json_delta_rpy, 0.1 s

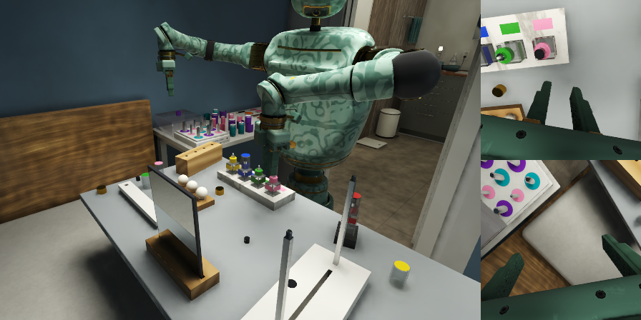R 377 -465 1056, -1 0 -100, 42 91 0, 110. L 413 142 938, 0 0 -100, 32 95 0, 28. Base. Camera 946 617 1275, -61 -68 -41, -75 66 2

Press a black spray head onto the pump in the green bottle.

{"left": {"position": {"x": 9.4, "y": 4.8, "z": -2.8}, "rotation": {"roll": -0.3, "pitch": -0.4, "yaw": -7.3}}}
